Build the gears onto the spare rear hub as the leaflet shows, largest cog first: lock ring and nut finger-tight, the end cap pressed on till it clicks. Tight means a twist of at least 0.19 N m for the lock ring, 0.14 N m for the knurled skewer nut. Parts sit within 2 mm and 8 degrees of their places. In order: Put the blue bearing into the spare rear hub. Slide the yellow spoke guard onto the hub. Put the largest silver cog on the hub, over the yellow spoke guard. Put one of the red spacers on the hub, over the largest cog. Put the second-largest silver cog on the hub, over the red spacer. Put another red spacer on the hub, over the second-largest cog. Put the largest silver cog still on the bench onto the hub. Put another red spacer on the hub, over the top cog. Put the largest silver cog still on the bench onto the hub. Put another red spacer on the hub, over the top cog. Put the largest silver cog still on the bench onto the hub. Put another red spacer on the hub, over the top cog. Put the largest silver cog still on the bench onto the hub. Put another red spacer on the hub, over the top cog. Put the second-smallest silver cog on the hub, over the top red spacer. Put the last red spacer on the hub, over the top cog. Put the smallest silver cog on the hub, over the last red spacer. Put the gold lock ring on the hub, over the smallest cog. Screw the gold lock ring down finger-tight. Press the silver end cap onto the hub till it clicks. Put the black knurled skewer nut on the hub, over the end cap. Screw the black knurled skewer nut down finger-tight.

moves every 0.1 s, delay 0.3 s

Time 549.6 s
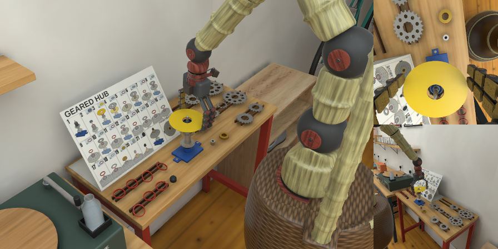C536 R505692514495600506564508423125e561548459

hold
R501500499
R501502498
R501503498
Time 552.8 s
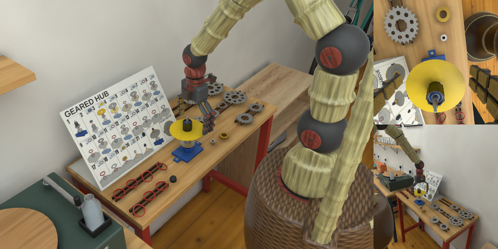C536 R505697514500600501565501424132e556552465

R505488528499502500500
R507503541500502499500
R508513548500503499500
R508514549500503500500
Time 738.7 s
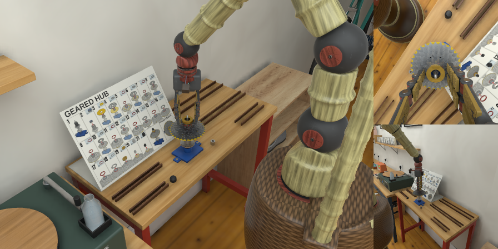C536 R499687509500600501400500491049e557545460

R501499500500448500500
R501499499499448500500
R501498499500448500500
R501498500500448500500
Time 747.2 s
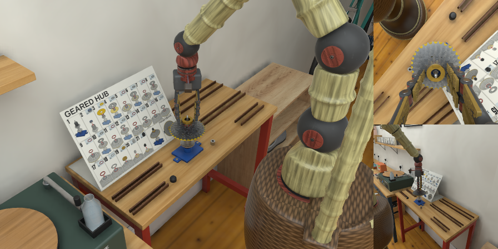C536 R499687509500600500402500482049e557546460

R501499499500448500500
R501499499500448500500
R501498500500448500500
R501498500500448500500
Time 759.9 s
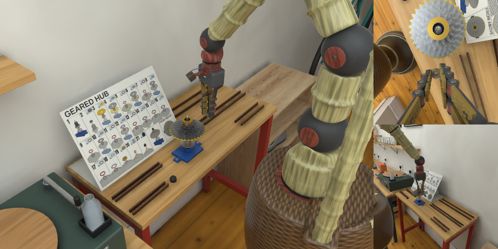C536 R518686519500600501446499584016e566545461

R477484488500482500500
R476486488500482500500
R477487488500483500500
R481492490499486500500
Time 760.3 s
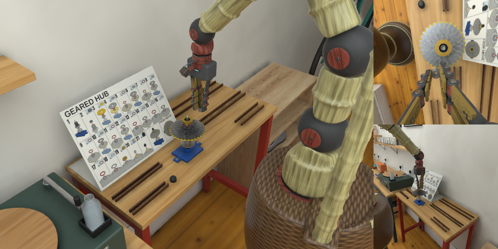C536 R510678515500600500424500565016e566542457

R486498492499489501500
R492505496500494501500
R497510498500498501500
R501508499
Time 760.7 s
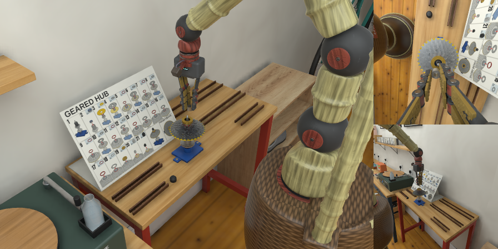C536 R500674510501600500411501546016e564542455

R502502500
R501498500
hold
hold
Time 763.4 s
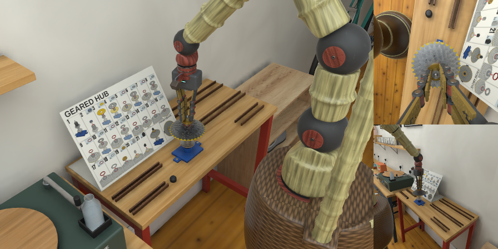C536 R499685509500600500410500543016e558546459

hold
hold
R500498499
hold
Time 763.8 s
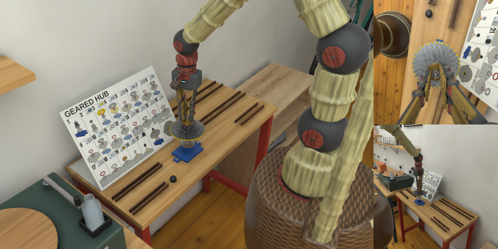C536 R499685509501600500410500543018e558546459

hold
R502494500
R501486499
R500481496500501500505
R498482490500502500500
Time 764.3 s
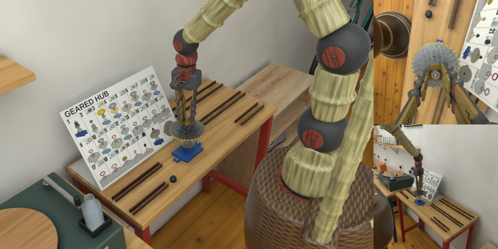C536 R499685509500600500410500543027e558546459

R496487487500503500500
R496495487500503500500
R495504484500504500500
R494511477500507500500
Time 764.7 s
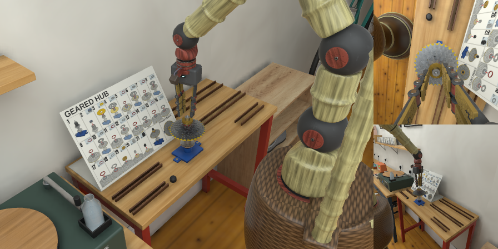C536 R498679507500600500410500544027e561543456

R491517469500509500500
R489523464500511501500
R488529462499512501500
R489533462499512501500
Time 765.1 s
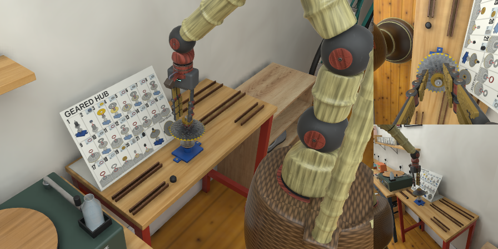C536 R496680500501600501414500551032e560543453

R490536464500513500500
R490537467500513500500
R492537473499510501500
R495536482499507502500
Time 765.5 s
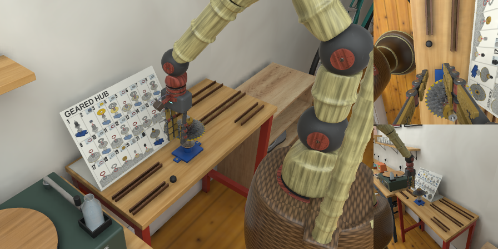C536 R490693484501600501424500565032e553547452

R499530490499504501500
R501520496499502501500
R501510499
R501503500
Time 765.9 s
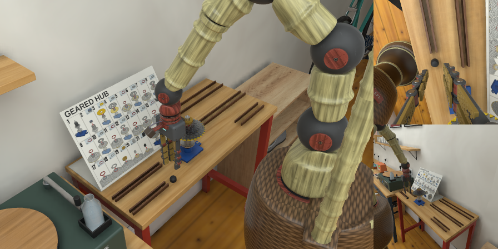C536 R486709472501600501435500576032e541554451

R501500500
hold
R501499501
hold
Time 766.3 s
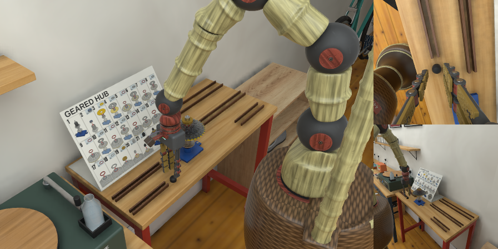C536 R486715471501600500436500577032e537557452

hold
R502498502
hold
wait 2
R501506501
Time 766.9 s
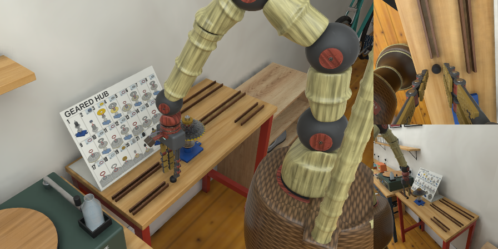C536 R486715471500600500436500577032e537557452

R501513501
R501515501
R501512501
R502511500
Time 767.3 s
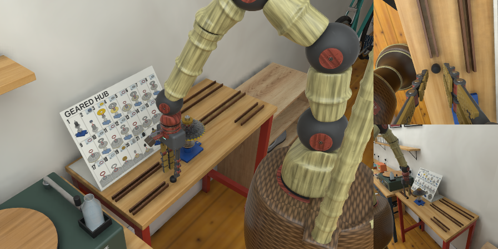C536 R486716472500600500436500577032e536558453

R502509500
R502505500
hold
hold
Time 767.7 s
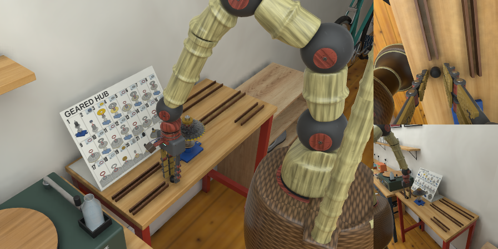C536 R486723472500600500436500577032e532562454

R501498501500500500478
hold
hold
hold
hold
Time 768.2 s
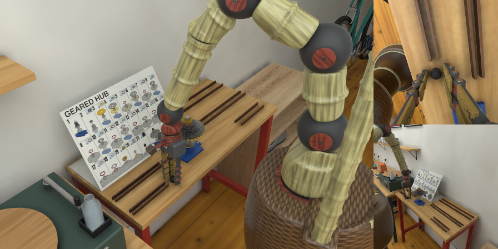C536 R486724472500600500436500577032e531563455

hold
hold
hold
hold
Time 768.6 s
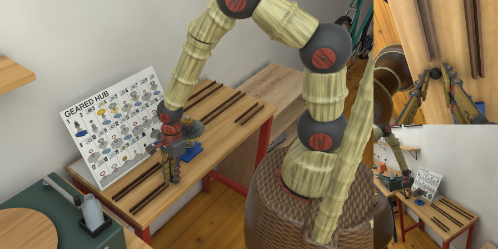C536 R486724472501600500436500577023e531563455

hold
R501497500
R501490500
R501481501
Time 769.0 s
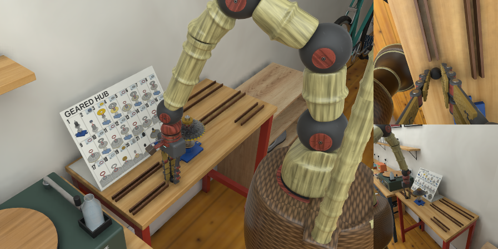C536 R486724472500600500436500577022e531563455

R502473502500497500500
R503469504500493500500
R503473507500488500500
R504480509500484500500
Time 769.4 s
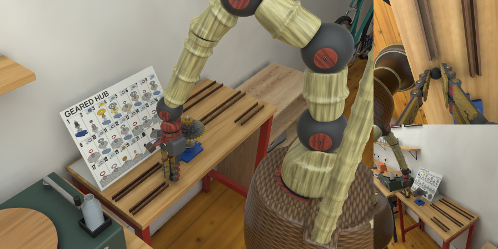C536 R486721472500600500436500577021e534560454

R504484511500482499500
R504483511500482499500
R505482510500482500500
R505482510500481500500
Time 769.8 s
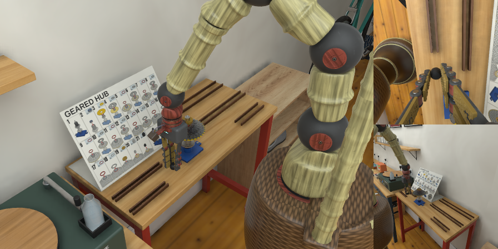C536 R487710474500600500424499565021e541554452

R505482511500481500500
R504482511500482500500
R504483511500482500500
R504483511500481499500
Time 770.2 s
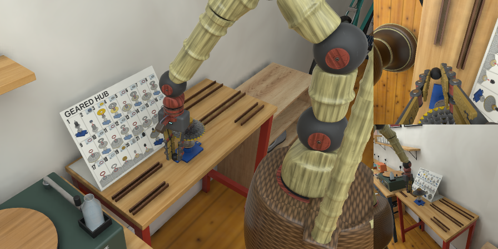C536 R489703479500600500409500541021e547551452

R504482510500481499500
R504482510500482500500
R505483510500482500500
R505483511500482500500
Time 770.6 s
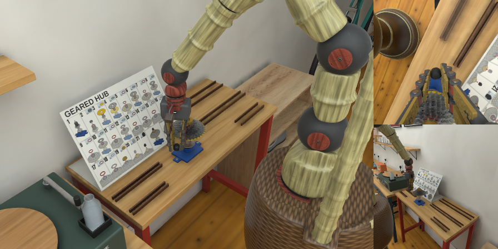C536 R490696483500600500401500514021e551548452

R505483512500482500500
R505484513500482500500
R505486513501481500500
R506487514501481500500
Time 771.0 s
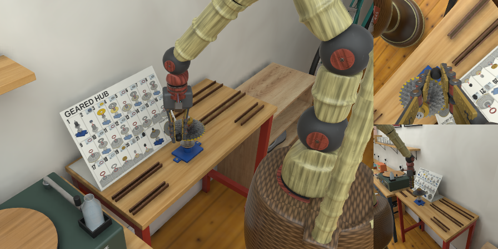C536 R491689488500600500401500487021e556545452

R506488514500482499500
R506488515500482499500
R507490516500482500500
R507490516500482500500
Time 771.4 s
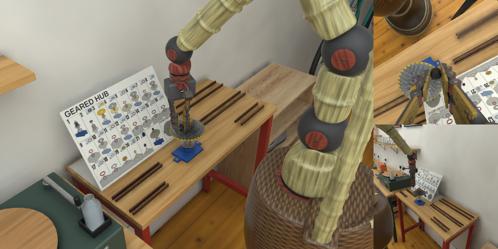C536 R493683493500600500409500459021e559544452

R507490517500482500500
R506490517501482500500
R506490516501482500500
R506491514500483500500
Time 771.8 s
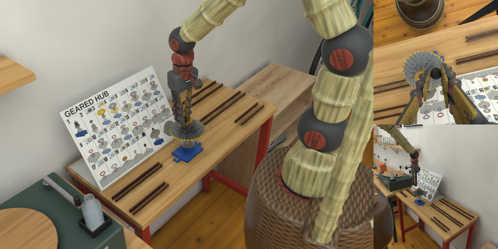C536 R496679500500600500423500436021e561543453

R506495511500486500500
R504501509501490500500
R502507505501494500500
R501510502
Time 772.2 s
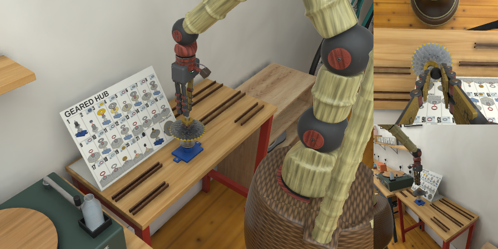C536 R498675507500600500443500418021e562542455

R501507500
R501501499500500500500
R502498499
hold
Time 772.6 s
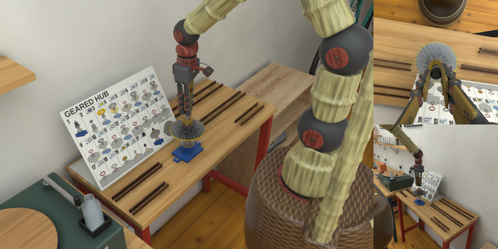C536 R499678510500600500452500413021e561544457

hold
hold
R500499499
R500499498
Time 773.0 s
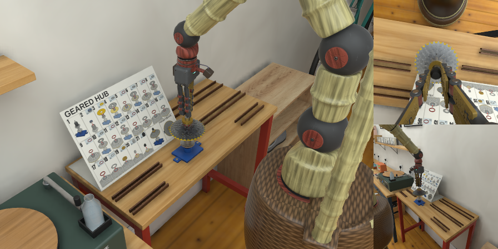C536 R499679510500600500452500413021e561544457

hold
hold
hold
R501502500
R501506500
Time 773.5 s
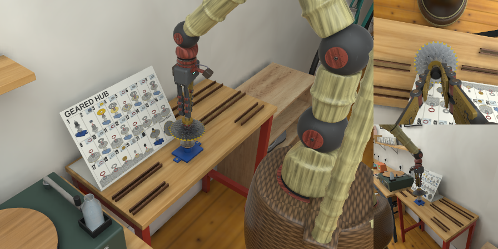C536 R499679509500600500452500413021e561544457

R501507500
R501505500
hold
hold
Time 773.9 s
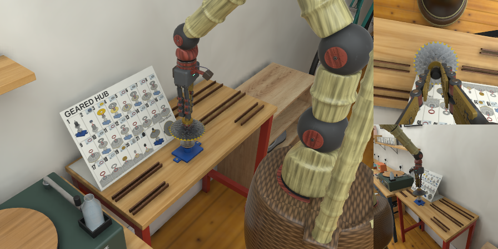C536 R499681509500600500452500413021e560544458

R501501500500521500500
R501501500500543500500
R501501500500551500500
R501501500500551501500
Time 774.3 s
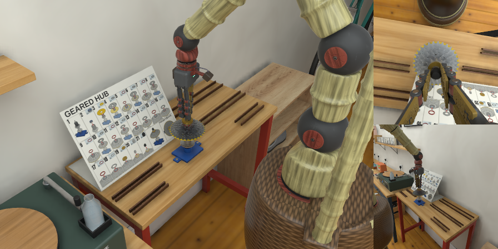C536 R499682509500600501449501414021e559545458

R501501500500551501500
R501501500500552500500
R501501500500552500500
R500501500501551501500
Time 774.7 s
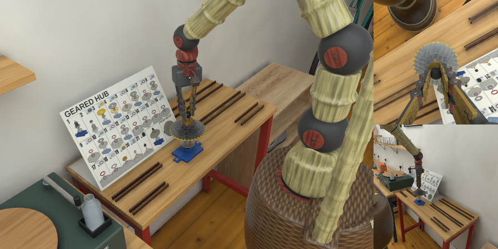C536 R499682509500600500404500472021e559545458

R500501500501551501500
R500501500500552501500
R500501500500552501500
R500501500501551500500
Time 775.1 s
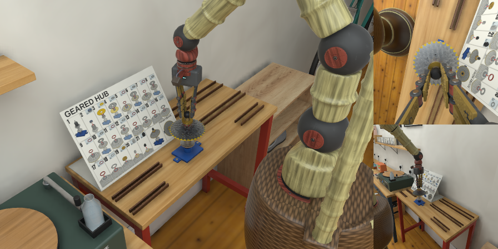C536 R499682509501600500411500546021e559545458

R500501500501551500500
R500501501501552501500
R500501501501552501500
R500501501501548500500
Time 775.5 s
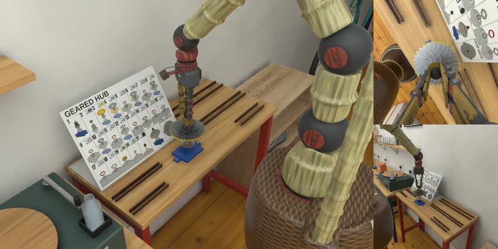C536 R499682509501600500467500595021e559545458

R500501501501530500500
R501501501501511500500
hold
hold
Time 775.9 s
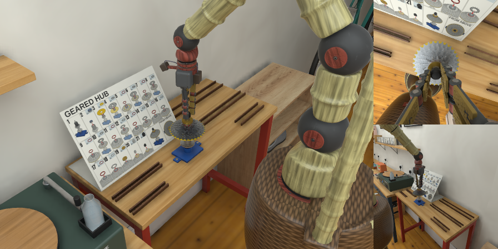C536 R499682509500600500537500593021e559545458

R501501501501500500515
R501501501501500500511
hold
hold
hold
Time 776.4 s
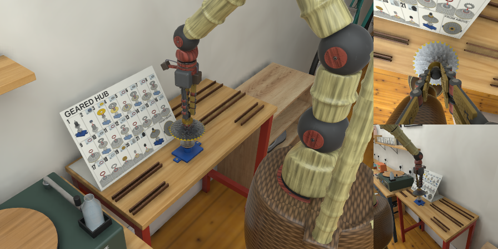C536 R499682509500600500540500591021e559545458

hold
hold
R501498499
R501498499500497500500
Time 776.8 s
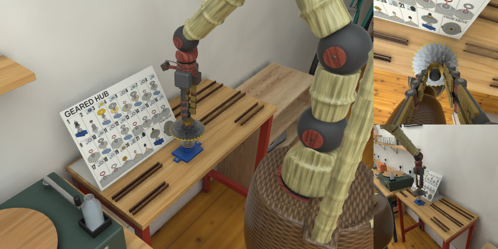C536 R499682510500600500541500591033e559545458

R501498500500478500500
R501498500500458500500
R501499500500448500500
R501499499500446500500
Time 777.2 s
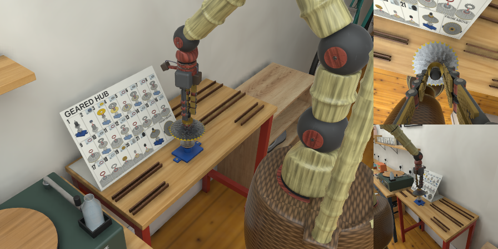C536 R499682509500600500535499594033e559545458

R501499499499446500500
R501498500499446500500
R501498500500447500500
R501498500500447500500
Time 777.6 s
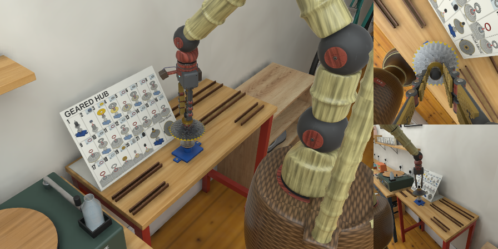C536 R499682509500600501460499592033e559545458

R501499499500446500500
R501499500500446500500
R501499499500446500500
R501498500500447500500
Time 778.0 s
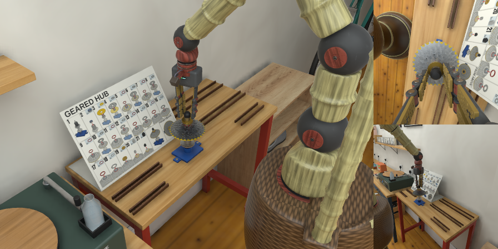C536 R499682509500600500406500535033e559545458

R501498500500447500500
R501498500500446500500
R501499499500446500500
R501499499500446500500
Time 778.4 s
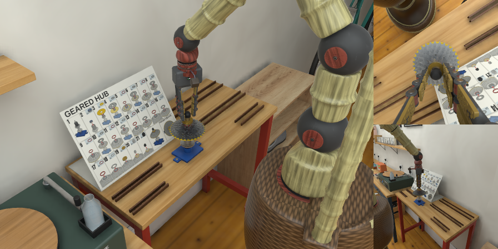C536 R499682509500600501410500457033e560545458

R501499500500447500500
R501499500500447499500
R501499500500446499500
R500498499500446500500
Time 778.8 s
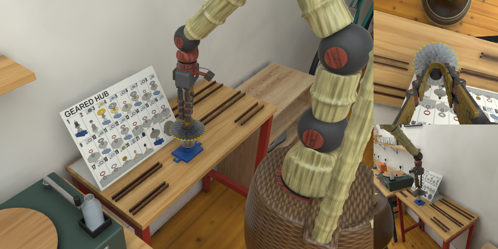C536 R499682509500600500469500405033e560545458

R501498499500446500500
R501498499500447500500
R501499500500447500500
R501499500500446500500
